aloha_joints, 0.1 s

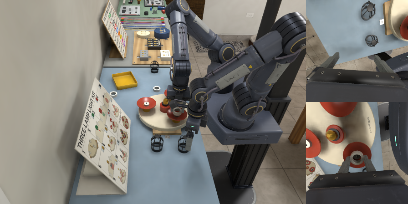R joints -17 52 39 109 -53 59 -170, 320 70 111, 0 0 -100, -98 19 0, 42. L joints 5 1 -8 130 -26 48 -19, 298 300 161, 0 0 -100, -39 -92 0, 110. Torso joints 523. Base. Camera 504 967 854, -6 -79 -61, -100 5 2
[0.092, 0.009, -0.134, 2.261, -0.460, 0.841, -0.323, 1.00, -0.296, 0.910, 0.684, 1.899, -0.922, 1.029, -2.962, 0.38, 0.523, 0.000, 0.000, 0.000]

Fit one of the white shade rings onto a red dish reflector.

[0.093, 0.009, -0.134, 2.261, -0.460, 0.841, -0.323, 1.00, -0.296, 0.918, 0.677, 1.904, -0.935, 1.015, -2.958, 0.28, 0.523, 0.000, 0.000, 0.000]
